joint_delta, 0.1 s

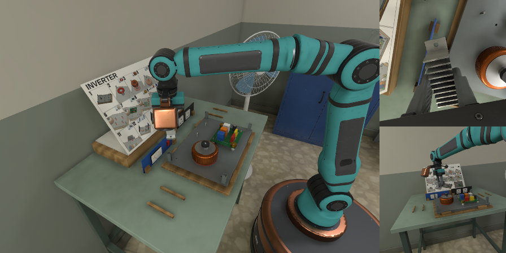R joints -44 11 85 -2 85 -97, 575 484 981, 1 -3 -100, -63 -77 1, 31. Base. Camera 77 818 1385, 62 -53 -58, -66 -75 -1

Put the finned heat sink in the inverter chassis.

R554458559505484573487 B500500500
